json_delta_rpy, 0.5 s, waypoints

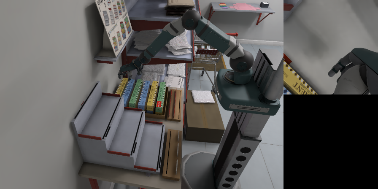R 738 -110 1089, 17 -16 -97, 98 0 18, 32, tips 15 14 125, 15 79 126, 6 44 74. Base. Camera 406 985 1845, 15 -77 -62, -98 -18 -1

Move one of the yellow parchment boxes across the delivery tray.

{"arm": {"position": {"x": 57.0, "y": -59.6, "z": -80.2}, "rotation": {"roll": -1.0, "pitch": 9.8, "yaw": -0.3}, "grip": 0.36, "thumb": {"thumb_x": -0.1, "thumb_y": -1.2, "thumb_z": -0.2}, "index": {"index_x": -0.1, "index_y": 2.5, "index_z": -0.4}, "middle": {"middle_x": 0.0, "middle_y": 0.1, "middle_z": 0.3}}, "base": {"forward": 0.1, "left": 0.0, "turn_left": 0.0}}
